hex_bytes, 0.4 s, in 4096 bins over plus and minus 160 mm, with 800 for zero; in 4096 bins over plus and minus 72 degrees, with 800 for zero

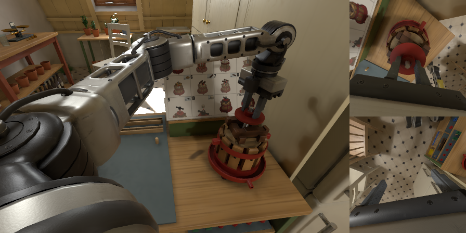R 433 110 -105, 0 100 0, -62 0 78, 110. L 232 291 420, 0 100 0, 45 0 -89, 33. Base. Head 52 37. Camera 539, 0 60 80, 100 0 0

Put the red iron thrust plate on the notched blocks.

8008008008008008000008077FC878800800800CA9800800800800800
